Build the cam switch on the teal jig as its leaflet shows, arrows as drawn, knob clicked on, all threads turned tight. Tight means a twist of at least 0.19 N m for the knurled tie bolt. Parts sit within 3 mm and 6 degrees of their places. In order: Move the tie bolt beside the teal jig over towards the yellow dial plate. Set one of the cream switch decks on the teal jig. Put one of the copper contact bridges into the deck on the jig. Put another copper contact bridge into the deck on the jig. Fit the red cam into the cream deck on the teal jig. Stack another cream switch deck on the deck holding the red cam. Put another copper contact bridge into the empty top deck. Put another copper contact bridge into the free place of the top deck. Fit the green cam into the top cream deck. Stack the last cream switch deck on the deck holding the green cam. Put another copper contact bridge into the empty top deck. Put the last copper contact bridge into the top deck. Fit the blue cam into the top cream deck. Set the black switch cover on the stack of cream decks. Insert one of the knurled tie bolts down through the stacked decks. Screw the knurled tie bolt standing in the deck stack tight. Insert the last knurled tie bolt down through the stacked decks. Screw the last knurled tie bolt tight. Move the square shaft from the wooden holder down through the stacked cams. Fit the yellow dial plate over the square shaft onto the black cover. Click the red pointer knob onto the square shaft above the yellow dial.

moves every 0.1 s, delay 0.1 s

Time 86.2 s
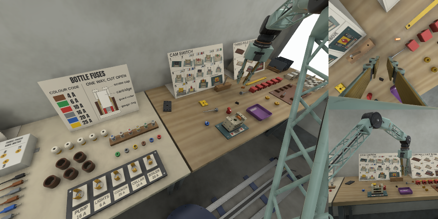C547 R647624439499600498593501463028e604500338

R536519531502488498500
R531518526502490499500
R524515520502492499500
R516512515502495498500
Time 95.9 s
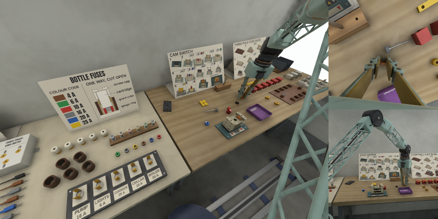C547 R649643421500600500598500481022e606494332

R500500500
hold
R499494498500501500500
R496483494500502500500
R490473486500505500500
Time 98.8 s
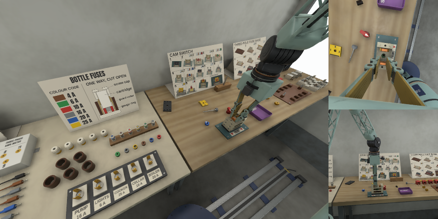C547 R598623353500600500543500410022e572450279

R500502500
R500504500
R500506500500501500500
R500506500
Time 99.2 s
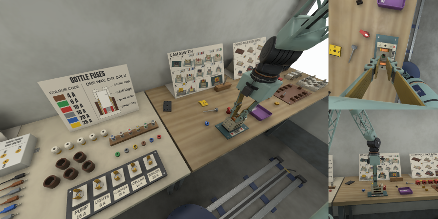C547 R598624353500600500543500410022e572450280

R500506500
R500506500
hold
hold
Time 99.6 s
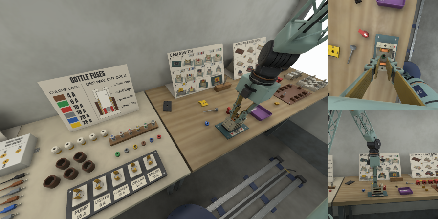C547 R598627353500600500542500409022e573451282

hold
R500500500500500500510
R500500500500500501506
hold
R500500500500500500500
hold
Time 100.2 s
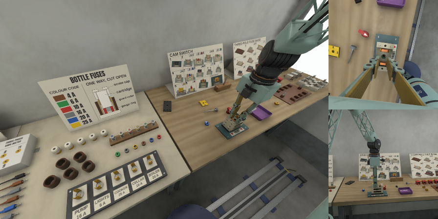C547 R598627353500600500542500409029e573451282

hold
R500495500
R500485500
R498480501500496500500
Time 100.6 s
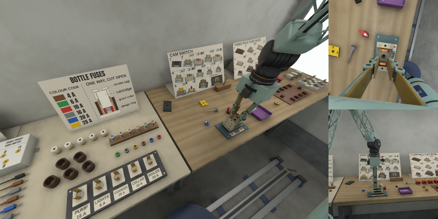C547 R598626353500600500542500409028e573451281

R495482504499489501500
R490488508499479502517
R486492511498470502500
R483496513497464502500
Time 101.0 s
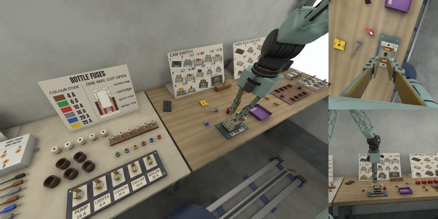C547 R596619354499600499556500417028e571449277

R482499515497462502500
R481502515497462502500
R480504515497462502500
R481508515497462502500
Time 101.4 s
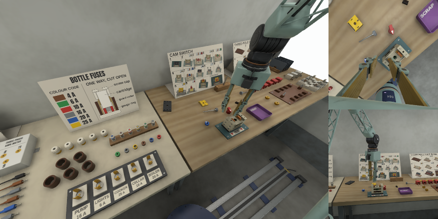C547 R589618360499600494591499459045e568451283

R481510514497462502500
R482516513498464501500
R483521512498467500500
R486524509499474500500
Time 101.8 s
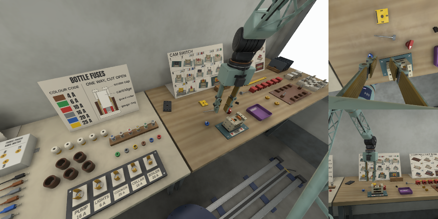C547 R581622366502599489599500513045e565455293

R490525507499482500500
R495522503500490500500
R498517502501496501500
R499509500501499501500
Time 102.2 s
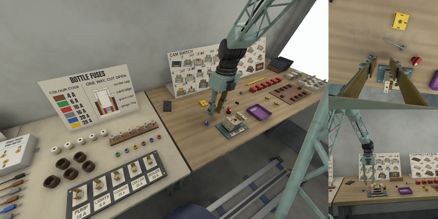C547 R576632369506599487591500541045e562460302

R500503500
R500500500
hold
hold
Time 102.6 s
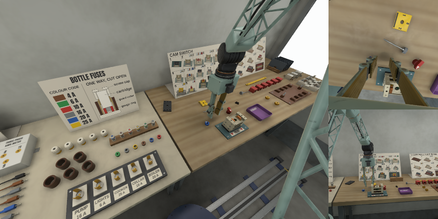C547 R576635370505599488591500542045e562461304

R497496496
R493494492
R486495486
R481500481
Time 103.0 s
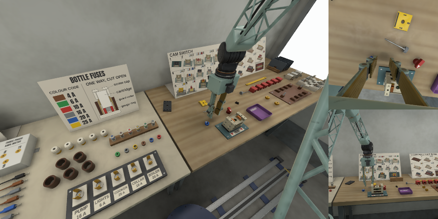C547 R575633368505599488591500542045e562460302

R481502481
R485503484
R490504490
R494503493
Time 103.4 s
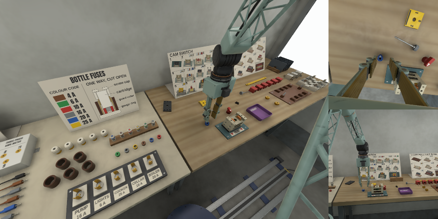C547 R568634361506599489591499542045e557457298

R497502498
hold
hold
R500500500500501500500
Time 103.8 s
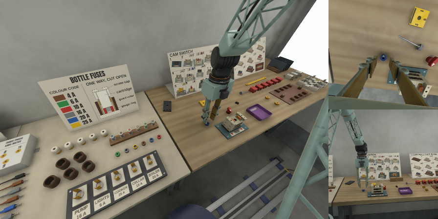C547 R566635359506599489591500542045e557457297

hold
hold
R500507500500499500500
R500515500500498500500
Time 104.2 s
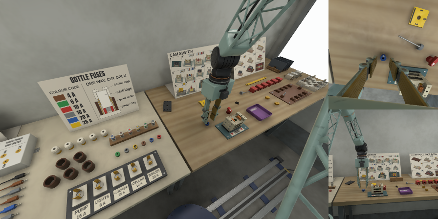C547 R566635359506599489591500541045e557457298

R500518500
R500514499
R500509500
R500507500500500500473
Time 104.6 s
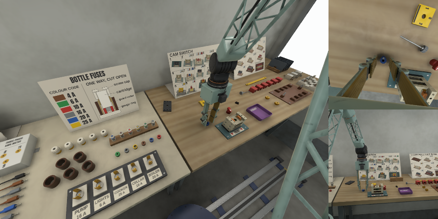C547 R566641359506599488590500543045e557460303

hold
R500502500
hold
hold
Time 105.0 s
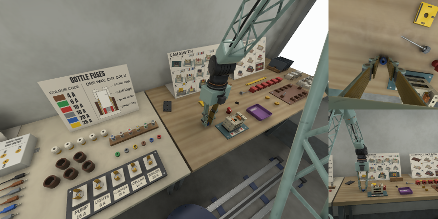C547 R566643359506599488590500543025e557461304

hold
hold
R501487500500501500490
R503472500500504500500
R510459498501512501500
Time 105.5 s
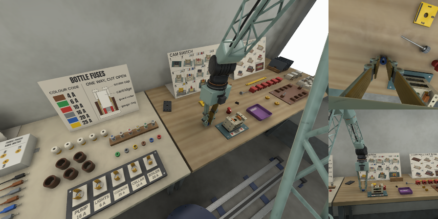C547 R566642359506599488590500543024e557460302

R518457498501521501500
R525461496502530501500
R529470497502535500500
R531479496502538500500
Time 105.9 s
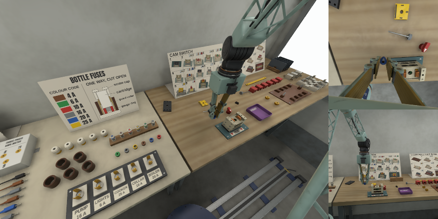C547 R572624358501600491599500516023e561452288

R531486496502539499500
R531492495502539498500
R531496496502539497500
R530498496502538497500
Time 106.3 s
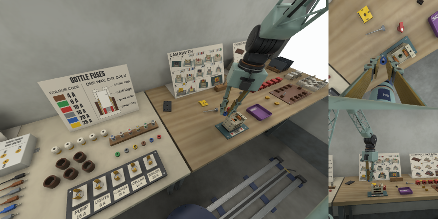C547 R586617356497600495592501460023e567450280

R528501496502536497500
R525505496502532496500
R520508497501526496500
R514511499501518497500
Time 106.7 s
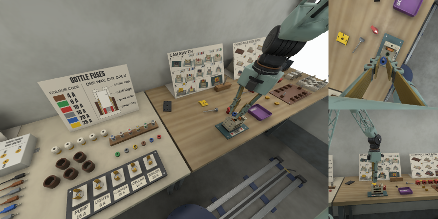C547 R597618355497600499558501419023e572449277

R508514499500511498500
R504514499
R501512500
R500507500
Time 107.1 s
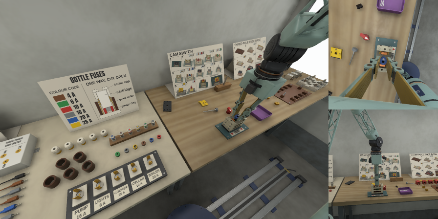C547 R602623354500600500542500409023e574451280

hold
hold
hold
R500502501500501500500
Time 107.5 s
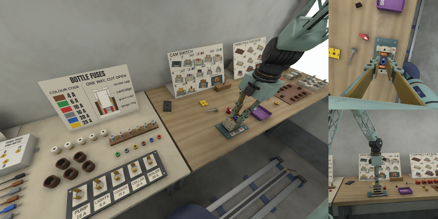C547 R602625354500600500543500410023e575451282

R501504501
R501505501500501500500
hold
R499501500
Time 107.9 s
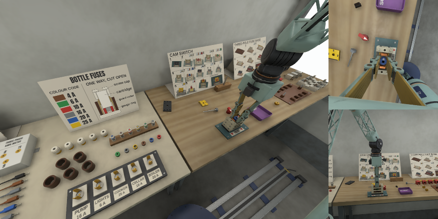C547 R602626354500600500541500409023e575452283

hold
R499501499
R500501500
R500502500
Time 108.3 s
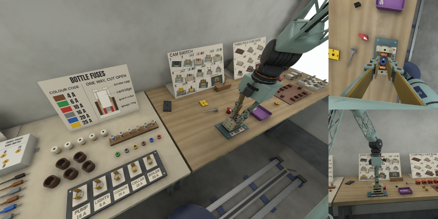C547 R602627354500600500541500409023e575452283

R501502500
hold
hold
hold
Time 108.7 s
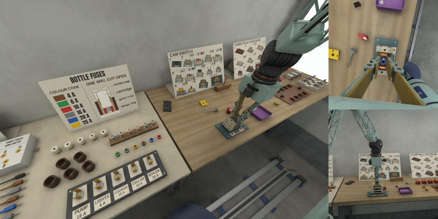C547 R602627354500600500541500409023e575452283

R500501500500500500510
R500501500500500500507
hold
hold
hold
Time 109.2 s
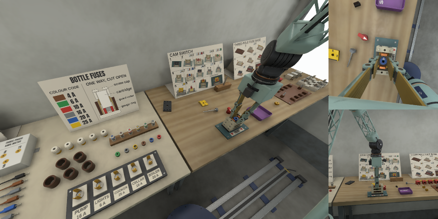C547 R602627354500600500541500409031e575452283

hold
R500495500
R500485500
R493479503500498500540
R481481509500494500540
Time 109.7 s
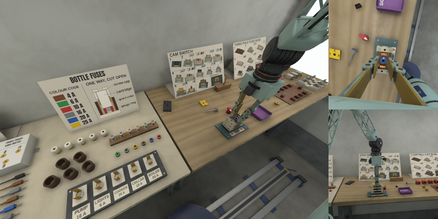C547 R602623354500600500541500409031e574451281

R467489515500489500540
R457495519500486500540
R451500522500484500532
R450503523500484501500
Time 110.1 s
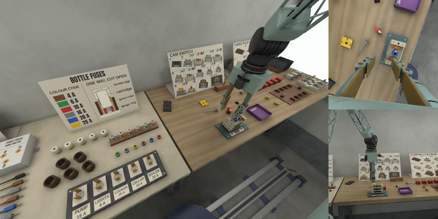C547 R587619361501600500556499417068e568450280

R450505523500484502500
R450506523500483502500
R449508523500483502500
R450508522501484502500
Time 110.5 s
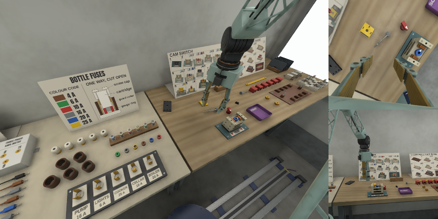C547 R566621371502600499574498433078e559452287

R450509522501484503500
R450510522501484503500
R450511523501484502500
R450511523501484502500
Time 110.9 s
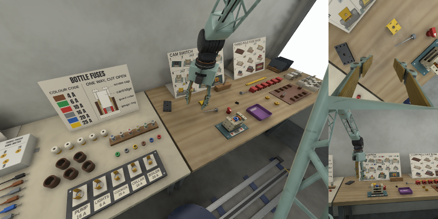C547 R545624380502600499588498452078e549456296

R451511522501484502500
R451512523501484502500
R451513522501484502500
R454513521501485502500
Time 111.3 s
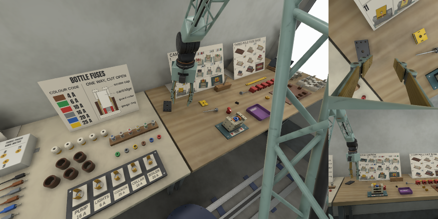C547 R525629390502600499596498474078e539462305

R460511518501487503500
R467511515501490503500
R477509511501492502500
R485508507501495501500
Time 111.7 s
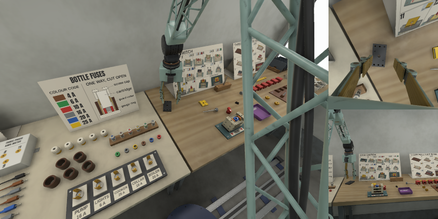C547 R509633398501600499600499491078e530468313

R492505504
R497502501501499502500
hold
hold
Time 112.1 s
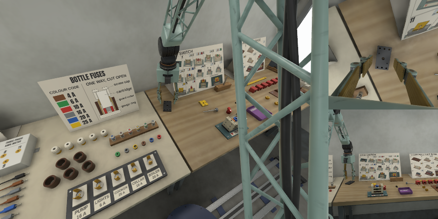C547 R506635399500600500600499495078e527470315

hold
R500508500
R499516500
R499519500
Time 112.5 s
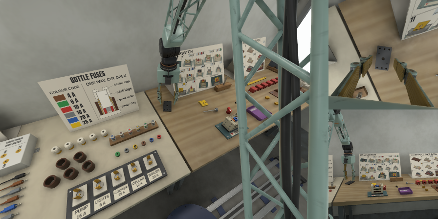C547 R506637399500600500600500495078e528470316

R500516500
R501511500
R500508500500500500476
hold
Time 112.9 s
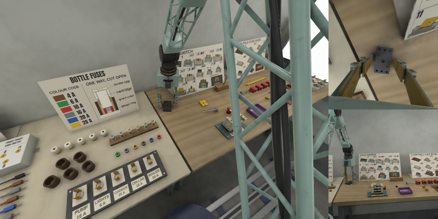C547 R506643399500600500600500495078e527474320

R500502500
hold
hold
R500501500500500500494
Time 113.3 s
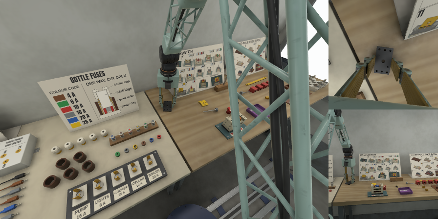C547 R506644399500600500600500495058e527474320

hold
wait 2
R504488498500501500500
R509476496500503500500
R522468490500507500500
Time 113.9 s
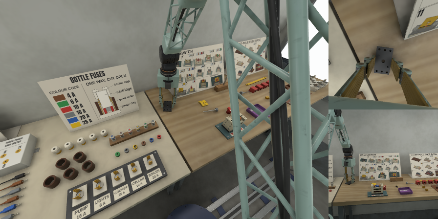C547 R507643398500600500600500494057e527473319

R534471485500511500500
R543474481499514500500
R545478479499515500500
R546484479498515499500
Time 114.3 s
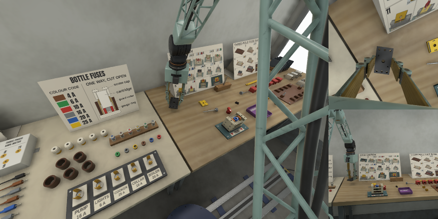C547 R519630393499600501598501480057e536464308

R547486479498515498500
R548488479499515498500
R549490478499515498500
R549490478499515498500
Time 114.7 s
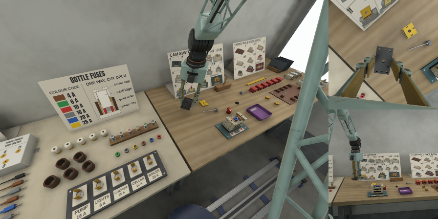C547 R539624383498600501591502458057e546457298

R549492479498516498500
R549493478498516498500
R549494478499516498500
R549495477499515498500
